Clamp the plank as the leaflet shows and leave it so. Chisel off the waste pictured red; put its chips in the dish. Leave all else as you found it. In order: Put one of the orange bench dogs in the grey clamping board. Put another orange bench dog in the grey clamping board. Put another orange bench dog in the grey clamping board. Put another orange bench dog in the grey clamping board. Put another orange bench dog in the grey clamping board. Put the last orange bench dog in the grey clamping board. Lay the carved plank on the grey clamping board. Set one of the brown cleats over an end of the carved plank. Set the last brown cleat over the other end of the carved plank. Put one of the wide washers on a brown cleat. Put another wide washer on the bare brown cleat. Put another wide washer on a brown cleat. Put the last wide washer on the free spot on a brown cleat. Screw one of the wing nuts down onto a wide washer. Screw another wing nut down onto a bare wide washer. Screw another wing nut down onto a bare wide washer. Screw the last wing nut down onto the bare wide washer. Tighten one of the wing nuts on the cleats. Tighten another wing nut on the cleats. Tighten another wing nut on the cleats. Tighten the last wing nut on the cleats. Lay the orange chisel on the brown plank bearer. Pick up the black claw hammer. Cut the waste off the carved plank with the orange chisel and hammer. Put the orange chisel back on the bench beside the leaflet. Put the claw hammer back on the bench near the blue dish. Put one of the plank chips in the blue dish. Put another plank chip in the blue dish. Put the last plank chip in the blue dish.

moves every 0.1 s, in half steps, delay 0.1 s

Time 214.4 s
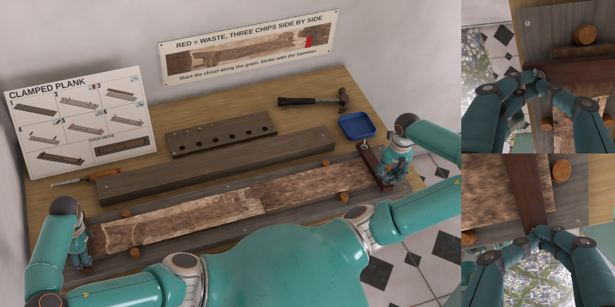C550 R616830499500600500599500515000t500493643i512505644m488512648e646746435 L394829431500600501484499599000t500506643i512486648m488494646e403756358

Rt500495500i500503499m500506500 Lt500505500i500494500m500498499
Rt500486501i500513501m500508499 Lt500514502i500493499m500487500
Rt500484502i500516502m500505499 Lt500518503i500496499m500484501
R500500500t500489502i500512502 Lt500516503i500498499m500488501
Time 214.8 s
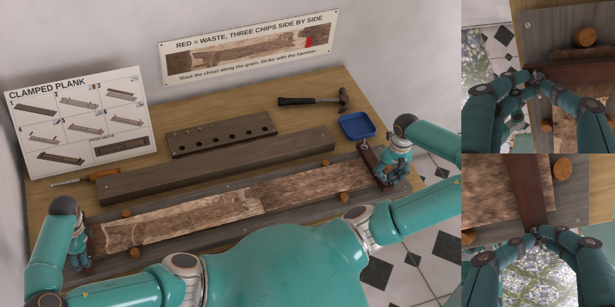C550 R615830499500600500599500515019t500482644i512515645m488520647e645746435 L394829431500600500483500599018t500517644i512480647m488484646e403756358

Rt500497502i500505502 Lt500505502m500495501
R500496500t500501501 Lt500499501
R498476503 L500494500m500501500
R497456508500496500500m500499500 L500488500i500501500
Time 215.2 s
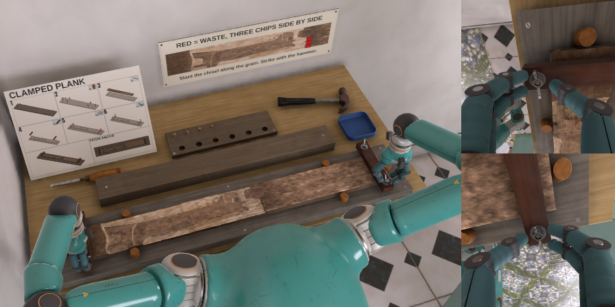C550 R615828499501600500599499515025t500479646i512520647m488520647e645746435 L394829431500600500483500599026t500522646i512479647m488479647e403756358

R497462512499470502500t500504499i500497499m500496499e508514503 L499482502
R496478517499442502500t500501500i500499500m500499500e514524515 L498478503t500498500
R494490520500426500500 L498476511500502500500i500501500m500501500
R493496522500424500500 L496478517500504500500
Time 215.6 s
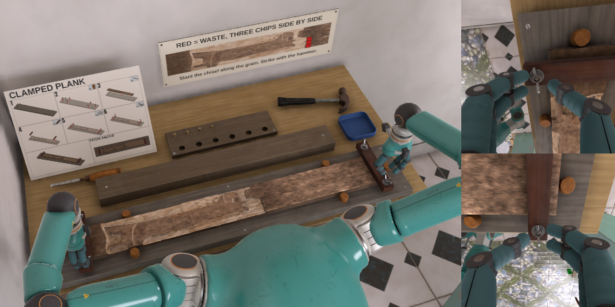C550 R614822502500600500587500549021t500480645i512519646m488519646e648750437 L394824432500600500484500599023t500520646i512480647m488480646e403756358

R494500523498422499500 L492484526500506500500
R493500524498422499500 L490492532500508500500
R492500526500422500500 L489498538500510500500
R492500526500422500500 L487500540500510500500
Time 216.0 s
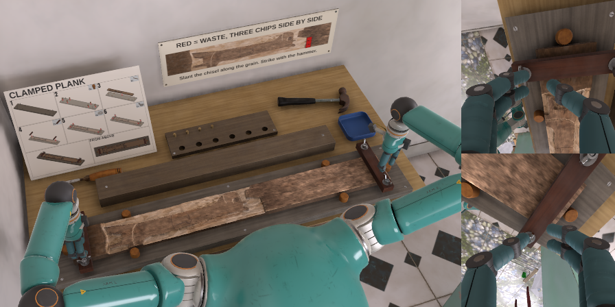C550 R613822507500600499545501589022t500480645i512519647m488519647e649754443 L392822438500600500489500599022t500520646i512481647m488481646e399758364

R493502524500422500500 L487500540500510500500
R493502524500422500500 L489502538500508500500
R493500524498422499500 L489502538500508500500
R493500524498422499500 L489500538500510500500
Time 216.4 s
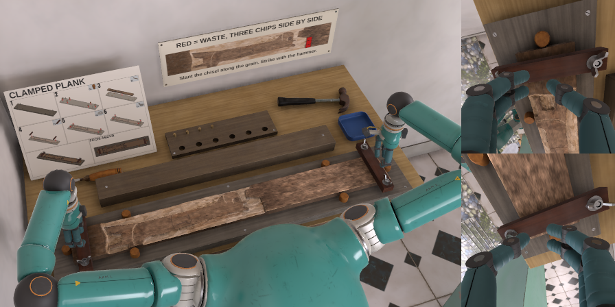C550 R611822513501600499489501599022t500480645i512519647m488519647e650758449 L389822447500600500496500600022t500520646i512481647m488481646e394761372

R493500524500420500500 L487500540500510500500
R492500526500420500500 L487500540500510500500
R492500526500420500500 L487502537499510502500
R493500524500422500500 L489502538499508502500
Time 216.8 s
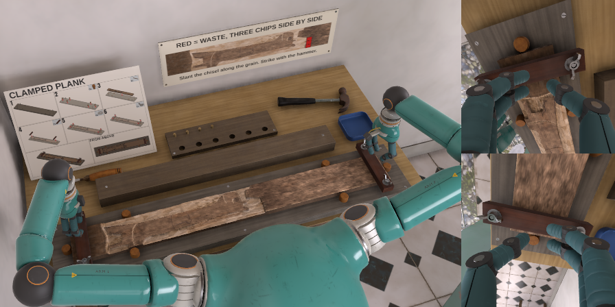C550 R610822518501600499435501576022t500480645i512519647m488519647e649761455 L387822455500600499504500600022t500520646i512481647m488481646e391766381

R493500524500422500500 L489502538500506500500
R493502524498422499500 L489504534500506500500
R493502524498420499500 L491506530
R492502526499422502500 L494506527
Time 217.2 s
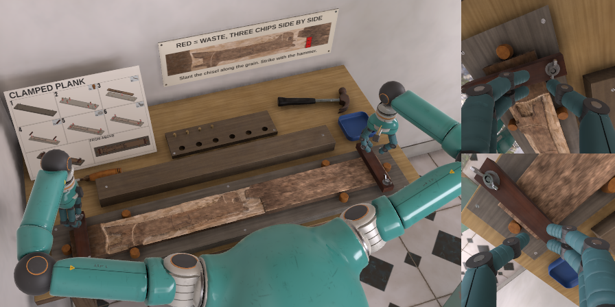C550 R608822524501600499404501527022t500480645i512519647m488519647e648764461 L384823463500600499508501600022t500520646i512481647m488481646e388770389

R491504530499430502500 L493504522
R490508537500444500500 L492504519
R488512543500466500500 L494504515
R488512543 L497504512
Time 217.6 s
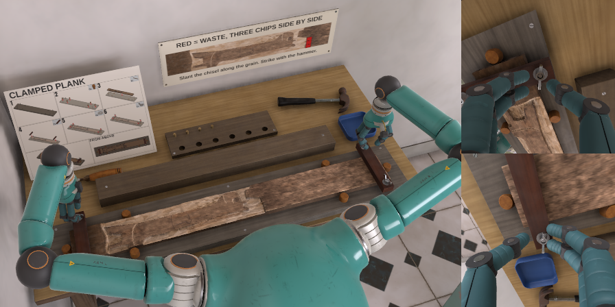C550 R606824531500600499401500487022t500480645i512519647m488519647e646769469 L383824467500600499508501600022t500520646i512481647m488481646e387772393

R492508526
R497504508
hold
hold
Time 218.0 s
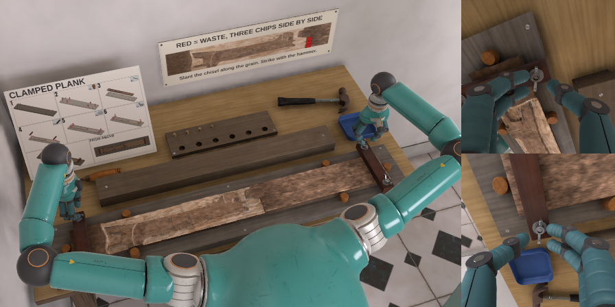C550 R605825535500600499401500486022t500480645i512519647m488519647e645771472 L383824467500600499508501600022t500520646i512481647m488481646e387772394

R500502500500506500500 L500504500500502500500
R500502500500512500500 L501510498500506500500
R501504498498516499500 L501512496
R499506497498516499500 L499514497
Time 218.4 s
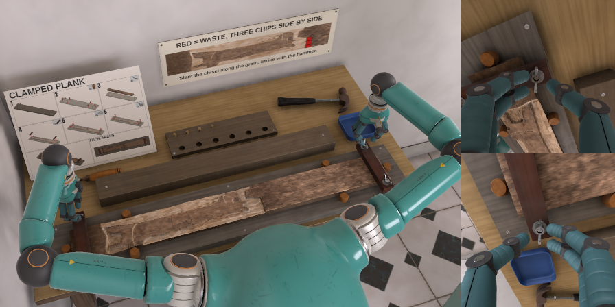C550 R605825535501600499400501493022t500480645i512519647m488519647e645772472 L383826467500600499511501599022t500520646i512481647m488481646e387772393

R498512499500512500500 L500516500
R500520500 L500516500
R502522501 L500514500
R500522500 L500512500
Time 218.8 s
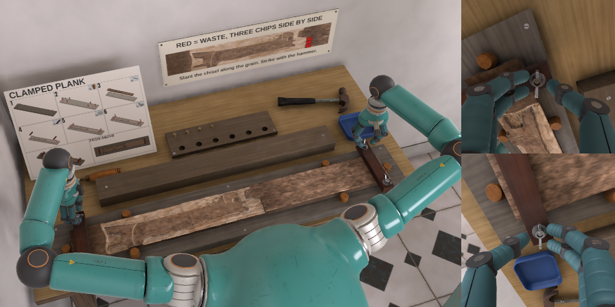C550 R605829535501600499400501499022t500480645i512519647m488519647e645772472 L383829467500600499511501599022t500520646i512481647m488481646e387773393

R500514500 L500508500
R500504500
hold
Rt500504500i500496500m500496500 Lt500495500i500504500m500504500
Rt500505500i500495500m500495500 Lt500494500i500505500
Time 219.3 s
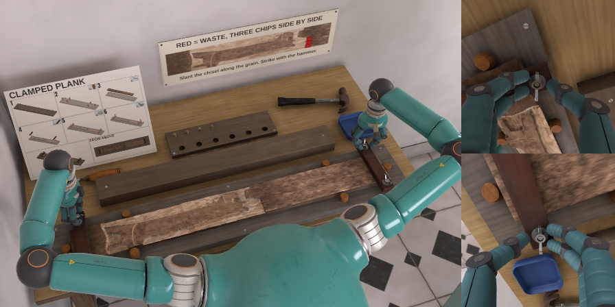C550 R605831534501600499400501499021t500481645i512518647m488519647e645772472 L383830467500600499511501599020t500519646i512481647m488481646e387773393

Rt500505500i500495500m500495500 Lt500494500i500505500m500505500
Rt500505500i500495500m500495500 Lt500494500i500505500m500505500
Rt500505500i500495500m500495500 Lt500494500i500505500m500505500
Rt500505500i500495500m500495500 Lt500499499i500505500m500505500
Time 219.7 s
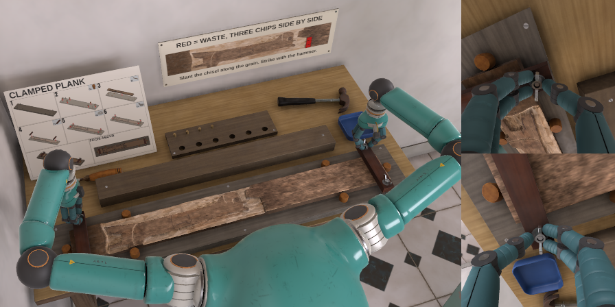C550 R605831534500600499400500499009t500487645i512512647m488513647e645772472 L383830467500600499511501599008t500513646i512487647m488487647e387773393

Rt500505500i500495500m500499500 Lt500500499i500505500m500501500
Rt500505498i500496498m500495498 Li500503500m500500499
Rt500515492i500487494m500487494 Lt500486495i500507497m500508497
Rt500521488i500483491m500482491 Lt500476488i500515492m500516493
Rm500483492 Lt500476488i500516492
Rt500520488i500481490m500481491 Lm500517493
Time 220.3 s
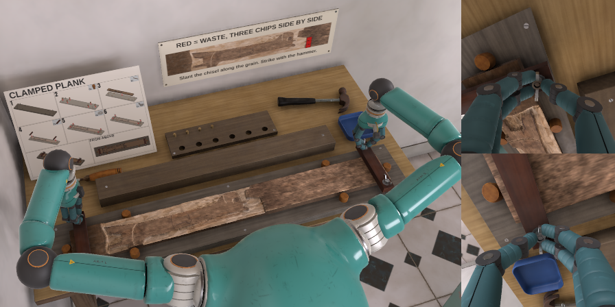C550 R605831534501600499400501499002t500492644i512510647m488511646e645772472 L383830467500600499510501599005t500511645i512490647m488488646e387773393

Rt500522487i500479489m500479490 Lt500478489
Rt500517490i500481490m500481490 L500500500500500500500t500476487i500519490m500519491
Rt500518490i500480490m500480490 Lt500473485i500521489m500522490
R500502500500504500500t500520488i500478489m500478489 L500500500500504500500t500471482i500523487m500524488
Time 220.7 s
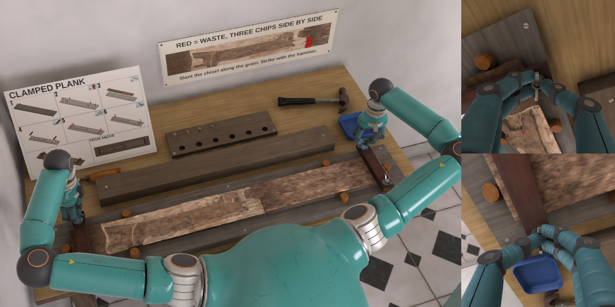C550 R605830534501600499400501499000t500496642i512510646m488510646e645772472 L383830467500600499510501599003t500511645i512489647m488491645e387773393

R500502500500524500500 L501500498500524500500i500524487m500519491
R500502500500546500500t500520487 L501500498501546498500
R501502498500558500500m500477488 L501500498501558498500t500472483i500525486m500518491
R501502498500560500500 L498500499501560498500
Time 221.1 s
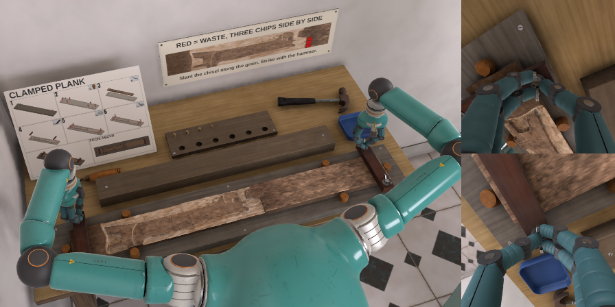C550 R605830535501600499402501521000t500496642i512508646m488511647e645772473 L383830467500600499532501595002t500510645i512488647m488493645e387773393

R501502498500560500500 L498500499499560497500i500527485m500515492
R503502499500560500500 L498500499498560499500
R503502499501562498500t500521487i500482490m500475487 L498500499500560500500
R503502499503562499500 L498500499501560498500
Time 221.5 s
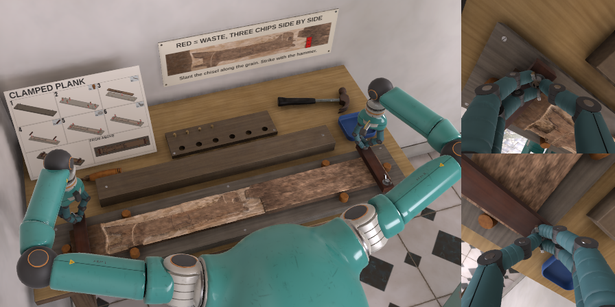C550 R604830534501600498420502561000t500496642i512507646m488511647e645773473 L383830467500600498569501572002t500510645i512488647m488493645e387773393

R503502499502560501500 L498500499501560498500
R503502499500562500500 L498500499500562500500
R503502499500562500500 L497500501498562499500m500514493
R503502499503562499500 L497500501499562497500
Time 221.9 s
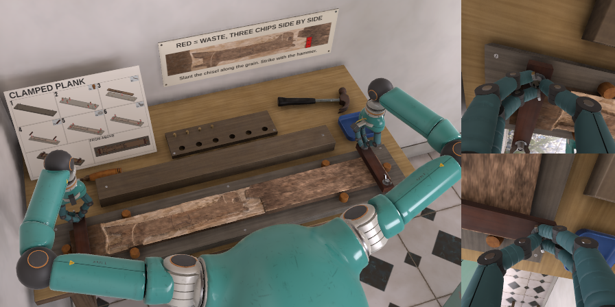C550 R604830534501600498454502589000t500496642i512507646m488511647e645773473 L383830467500600499593501536002t500510645i512488647m488494645e387773393

R503502499503560499500 L499500502501560498500
R504502501500560500500 L499500502501560498500i500529484
R503502499500562500500 L499500502500562500500m500512494
R503502499501562498500i500484492m500474486e498488496 L499500502500562500500
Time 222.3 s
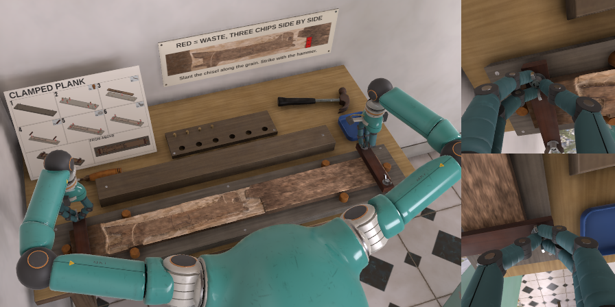C550 R604830534501600498495502600000t500496642i512506645m488512647e645773473 L383830466500600499600500493002t500510645i512487647m488494645e387773393

R503504499501562498500 L499500502499562497500
R503504499503564499500 L499500502499562497500
R506504499503564499500i500487493m500472485 L499500502501562498500e502494501
R506504499501562498500 L499500502501562498500
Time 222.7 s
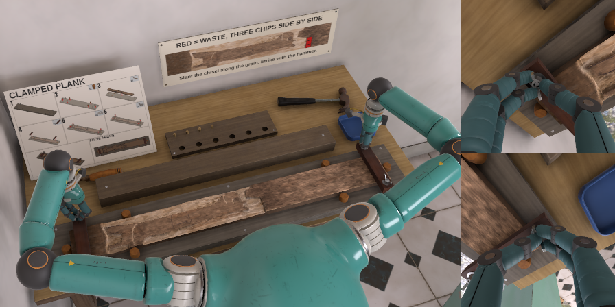C550 R604830535501600499538501592000t500496642i512505645m488513647e645771473 L383830466500600498587499451002t500510645i512487647m488494645e387773392

R504504498501564498500 L501500503501562498500
R504504498501560498500 L501500503498560499500
R504504498500546500500 L501500503498546499500t500472484i500531483m500510496
R504504498500532500500 L501500503500532500500
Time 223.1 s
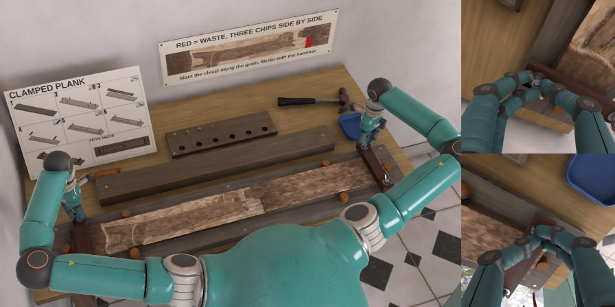C550 R604830535501600499572500569000t500495642i512505645m488513647e645771473 L383830466500600498560499420002t500510645i512486647m488496644e387773392

R504504498501526498500i500489495m500470484 L502500504501524498500
R504504498499524497500 L502500504501522498500
R504504498499524497500 L502500504500524500500
R504504498501522498500 L502500504500522500500
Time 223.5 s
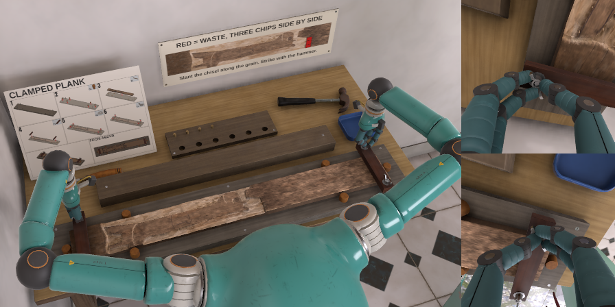C550 R604830535501600499583500556000t500495642i512504645m488514647e645772473 L383830466500600498547499412002t500510645i512486647m488495645e387773392

R505504496501516498500 L502500504501514498500i500532482m500509496
hold
hold
Rt500522486i500491496m500469483 L502500504500528500500
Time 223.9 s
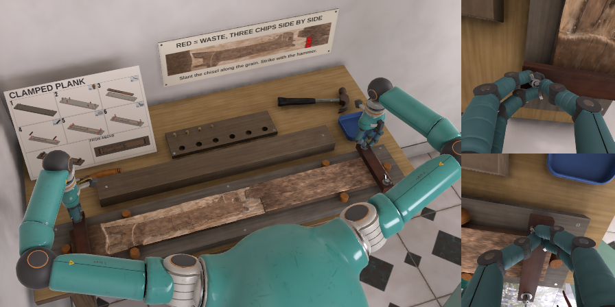C550 R604830535501600499586500550000t500495643i512504645m488514647e645771473 L383830466500600498540498408002t500510645i512486647m488495645e387773392

L502500504500548500500
L502500504501536498500
L503500502501518498500
hold
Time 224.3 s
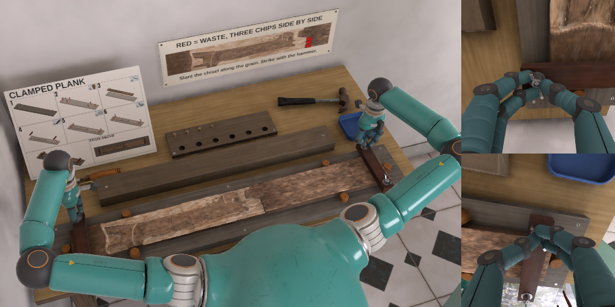C550 R604830535501600499586500550000t500495643i512504645m488514647e645771473 L382830466500600498520498402002t500510645i512486647m488496645e387773392

Li500533481m500507496
R504504498498500499500 L503500502500500500500
R505504496498478499500 L503500502500482500500
R505504496498456499500 L503500502502462501500
